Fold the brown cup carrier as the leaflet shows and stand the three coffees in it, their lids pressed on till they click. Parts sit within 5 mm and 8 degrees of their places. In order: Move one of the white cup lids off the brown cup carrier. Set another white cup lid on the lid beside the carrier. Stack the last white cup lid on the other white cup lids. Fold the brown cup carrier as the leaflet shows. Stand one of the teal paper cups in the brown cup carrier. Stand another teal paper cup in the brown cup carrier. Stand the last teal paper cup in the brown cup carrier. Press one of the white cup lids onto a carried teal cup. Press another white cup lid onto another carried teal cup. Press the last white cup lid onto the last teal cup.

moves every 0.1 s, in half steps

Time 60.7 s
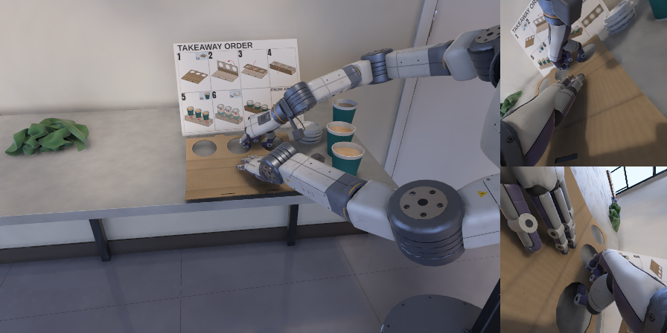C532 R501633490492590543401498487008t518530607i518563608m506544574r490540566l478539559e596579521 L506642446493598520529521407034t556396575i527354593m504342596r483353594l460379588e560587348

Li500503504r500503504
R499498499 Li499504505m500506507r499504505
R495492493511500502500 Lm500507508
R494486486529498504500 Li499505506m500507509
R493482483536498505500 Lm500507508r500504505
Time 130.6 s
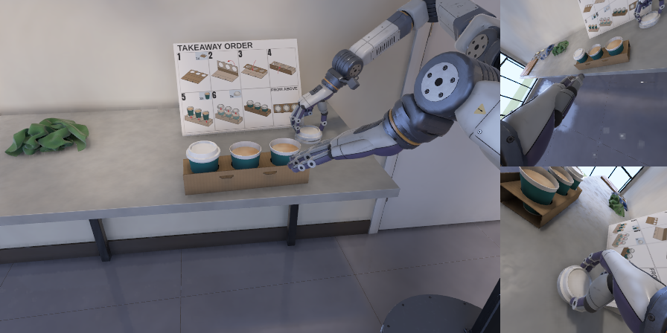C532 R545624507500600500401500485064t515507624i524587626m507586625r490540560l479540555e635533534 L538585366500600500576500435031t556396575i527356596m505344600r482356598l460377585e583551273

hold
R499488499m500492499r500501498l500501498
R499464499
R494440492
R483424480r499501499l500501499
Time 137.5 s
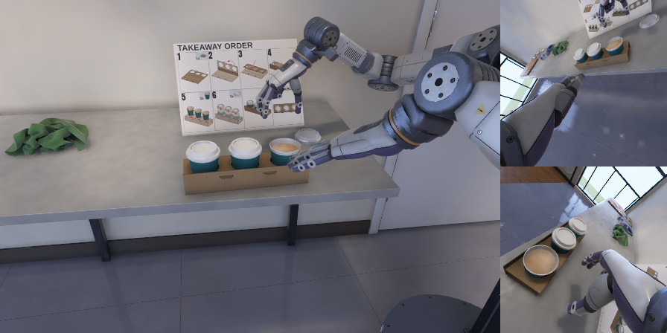C532 R520596477499600500404499474084t515497624i524596626m506597625r490540566l478539560e606583524 L538585366500600500576500435031t556396575i527356596m505344600r482356598l460377585e583551273

R567502578500512497500
R551500559501510499500e593408546
R536500543500506500500e568418529
R529500534500504500500e547474510
R529502534500504500500e532534494
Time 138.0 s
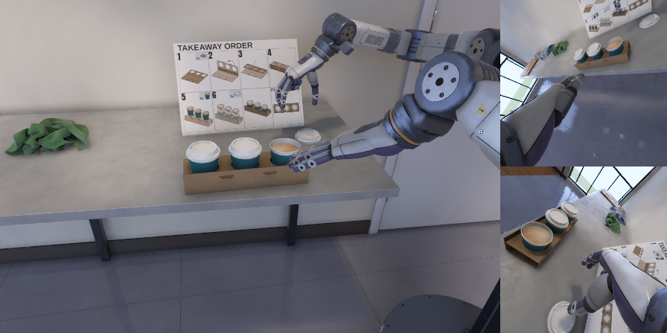C532 R532596492499600500402499481084t515497624i524596626m506597625r490540566l478539560e628567534 L538585366500600500576500435031t556396575i527356596m505344600r482356598l460377585e583551273

R533518541499506499500e537580482
R541544550500506500500
R542568549501506499500
R535588539
R521584524
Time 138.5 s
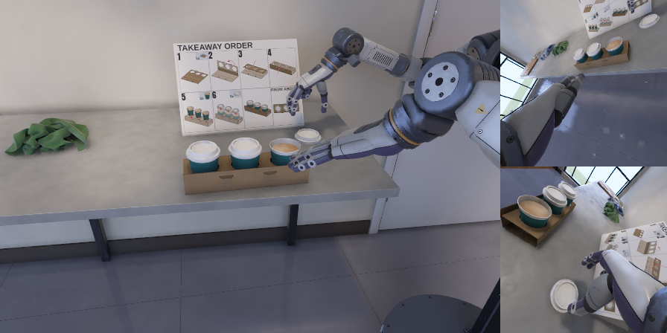C532 R542609504500600499401499486084t515497624i524596626m506597625r490540566l478539560e641589527 L538585366500600500576500435031t556396575i527356596m505344600r482356598l460377585e583551273

R512570516
R508544509
R504520504
hold
hold
hold
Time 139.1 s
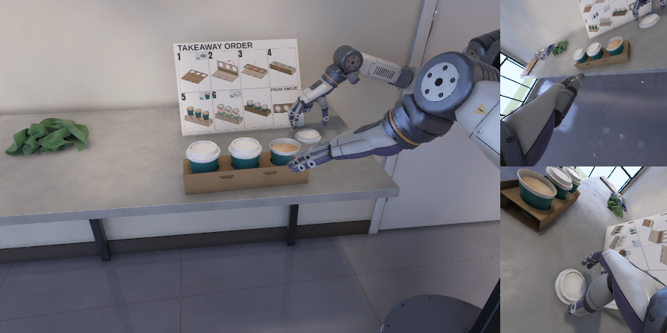C532 R544620506500600500401500486084t515497624i524596626m506597625r490540566l478539560e646594524 L538585366500600500576500435031t556396575i527356596m505344600r482356598l460377585e583551273

hold
R500516500
R500530500
R499536501
R497532500
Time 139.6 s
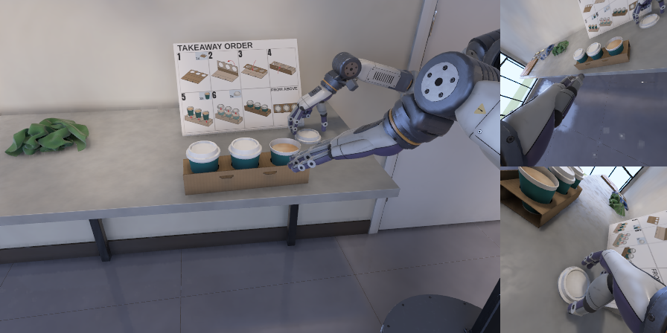C532 R544625506500600500401500486084t515497624i524596626m506597625r490540566l478539560e646596523 L538585366500600500576500435031t556396575i527356596m505344600r482356598l460377585e583551273

R499520499
hold
hold
hold
Rt500512500i500489500m500488500
hold
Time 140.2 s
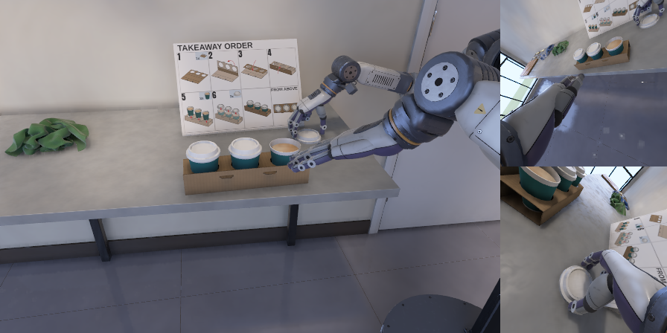C532 R544627506500600500401500486071t515503625i524589626m506590625r490540566l478539560e647597522 L538585366500600500576500435031t556396575i527356596m505344600r482356598l460377585e583551273

Rt500511500i500489500m500488500
Rt500501500i500501500m500501500
Rt500506500i499500500m500499499r500500498l501500499
Rt500513500i499497500m500496499r500500497l501500497
Rt501513500i499494500m500494499r500500497
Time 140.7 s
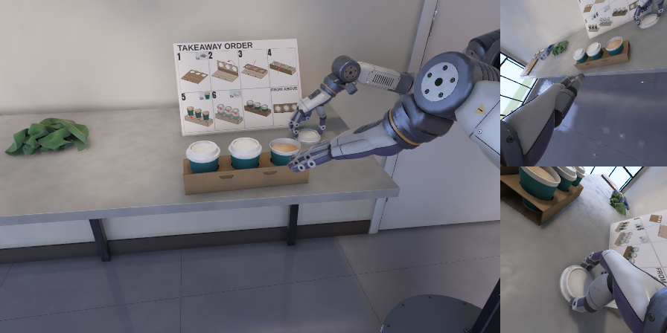C532 R544627506500600500401500486066t515507624i524588626m506587625r490541564l479539558e647597522 L538585366500600500576500435031t556396575i527356596m505344600r482356598l460377585e583551273

Rt501514499i500491499m500491499r500500497l501500497
Ri500491500r500500497
Rr500500497l500500498
Rt501515499r500500497l500500498
R500486500
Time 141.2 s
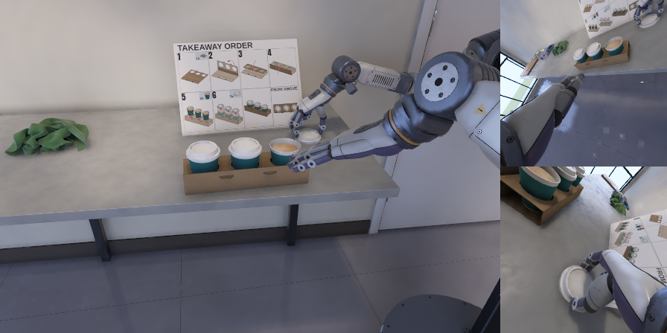C532 R544627506500600500401500486065t515507624i524586626m506586625r490540559l479540554e647597522 L538585366500600500576500435031t556396575i527356596m505344600r482356598l460377585e583551273

R500462500r500501497l500501498
R495438490
R489422477
R484412464r499501499l500501499
R479408454
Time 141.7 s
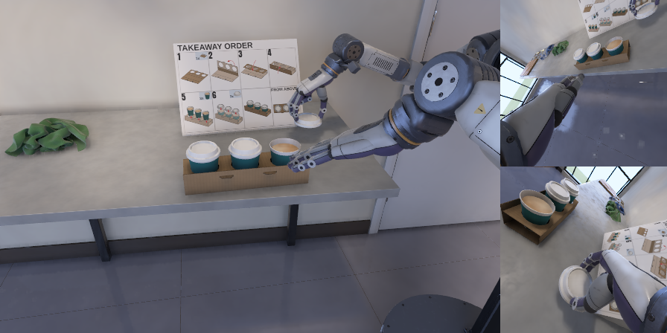C532 R541608501500600500401500486064t515507624i524586626m506586625r490542557l478541552e640590527 L538585366500600500576500435031t556396575i527356596m505344600r482356598l460377585e583551273

R476412446500496500500
R473424441500490500500r500501499l500501499e447404535
R473444441500488500500
R477472447497488500500e464422516
R479492454497488500500e465484501
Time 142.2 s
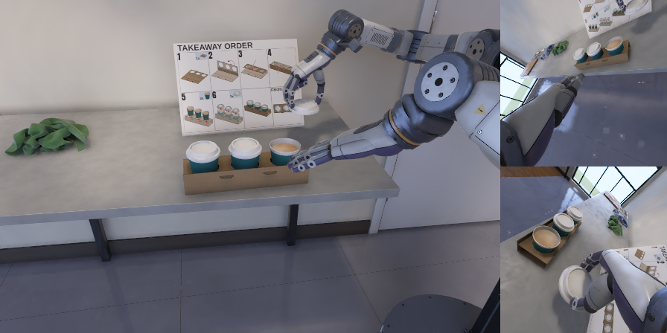C532 R535594486500600500403500477064t515507624i524586626m506586625r490542556l478542551e628567534 L538585366500600500576500435031t556396575i527356596m505344600r482356598l460377585e583551273

R476500452497488500500e447538485
R470504438499482501500e429568471
R465504425500476500500
R463504421500474500500
R464502420500474500500
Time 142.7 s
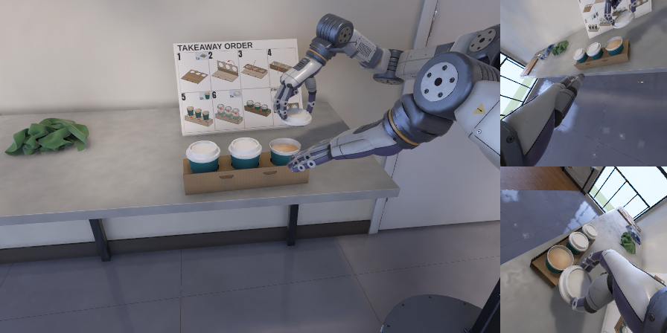C532 R527595468500600500409500459064t515507624i524586626m506586625r490542556l478542551e609581526 L538585366500600500576500435031t556396575i527356596m505344600r482356598l460377585e583551273

R466504421500476500500
R466504427499476501500
R470504435499478501500
R476502446500482500500
R488500471
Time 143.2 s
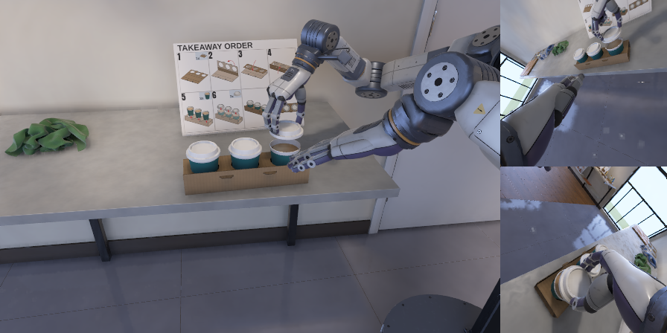C532 R519595451501600500418500442064t515507624i524586626m506586625r490542556l478542551e591587514 L538585366500600500576500435031t556396575i527356596m505344600r482356598l460377585e583551273

R497500492
R500500500499500501500
hold
hold
R500502500
R500518500
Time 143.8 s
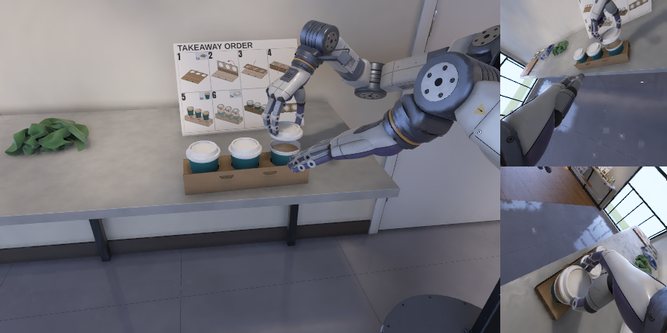C532 R519595451500600499418500442064t515507624i524586626m506586625r490542556l478542551e591588514 L538585366500600500576500435031t556396575i527356596m505344600r482356598l460377585e583551273

R500534500
R500540500
R500534500
R500526500
R501522499
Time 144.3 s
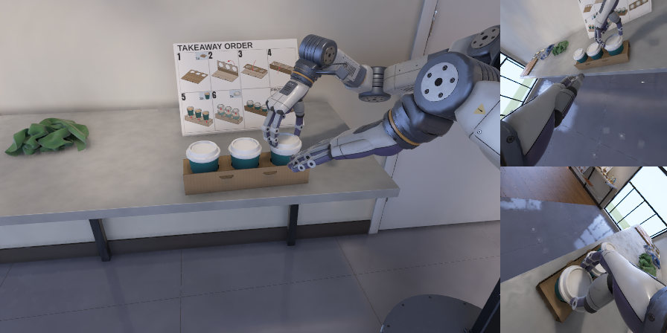C532 R519603451500600499418500442064t515507624i524586626m506586625r490542556l478542551e594591514 L538585366500600500576500435031t556396575i527356596m505344600r482356598l460377585e583551273

R500524500
R501526501
R501536501501500499500
R500544500
hold
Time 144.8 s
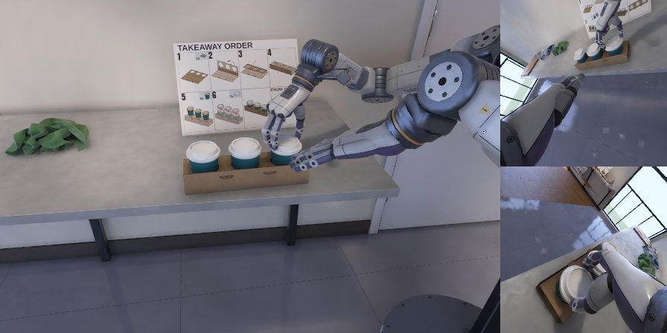C532 R519606450498600499418497442065t515505624i524586625m506585624r490542556l478542551e596592514 L538584366500600500576500435031t556396575i527356596m505344600r482356598l460377585e583551273

R500542503
hold
hold
R500530503t501512501i499495500m500495501
R500520503t500504500i500498500m500498500
R499514501t500499500i500501500m500501500
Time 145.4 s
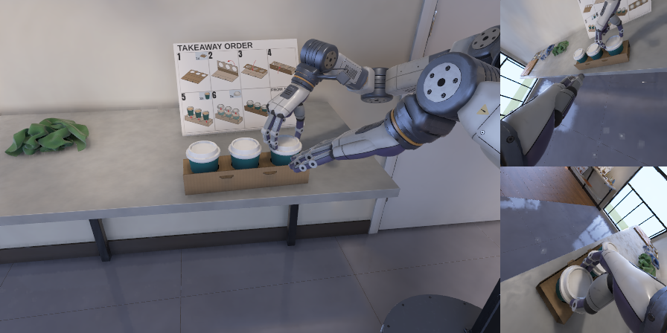C532 R519606450499600499418499442066t515505624i524586625m506585623r490542556l478542551e595592514 L538585366500600500576500435031t556396575i527356596m505344600r482356598l460377585e583551273

R500506503t500497500i500503500m500503500
R501502501t500495500i500505500m500505500
R500498500t500490500i500510500m500511501r500500503l501498503
R500480500t500493501i500510500m500512502r500499504l500499503
R500458500t500498501m500507502r500498507l500499504
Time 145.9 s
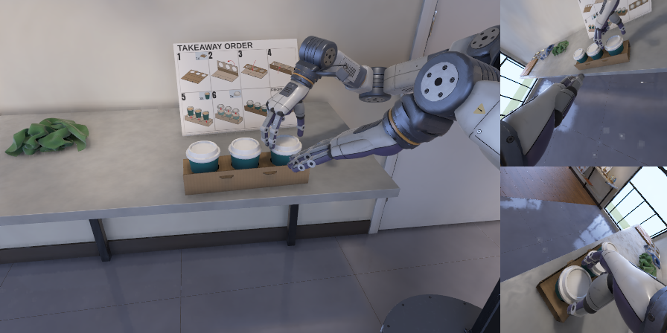C532 R519603451500600500418500442088t515495624i524598625m506598625r490542559l478541554e594591514 L538585366500600500576500435031t556396575i527356596m505344600r482356598l460377585e583551273

R506438503500504500500i499500500m500500501r500500504l500499502
R517432508500510500500r500500503l501498504
R541442518500516500500i500498500r500500502
R564458528500520500500r500500502l501499503
R575468533500524500500r500500502
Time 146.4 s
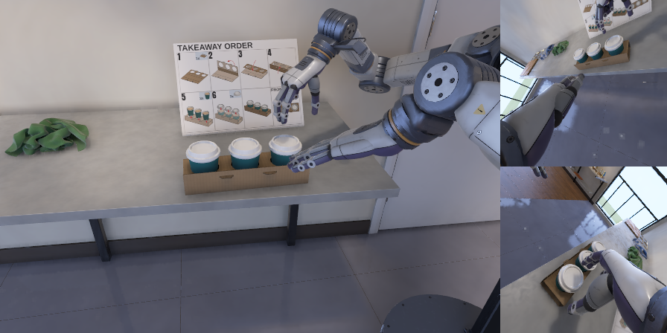C532 R529588455499600500412499453085t515497625i524596625m506597626r490541565l479539559e595585519 L538585366500600500576500435031t556396575i527356596m505344600r482356598l460377585e583551273

R575474533501526499500
R560482526500522497500r500499501
R541488518499516499500
R522494509500510500500
hold
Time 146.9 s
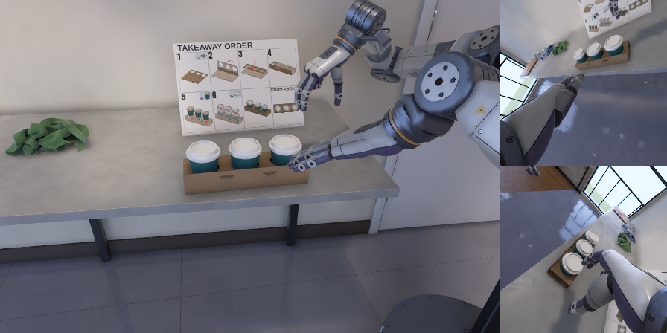C532 R541585460499600500405499468085t515497625i524596625m506597626r490540566l479539559e606578526 L538585366500600500576500435031t556396575i527356596m505344600r482356598l460377585e583551273

hold
hold
hold
hold
hold
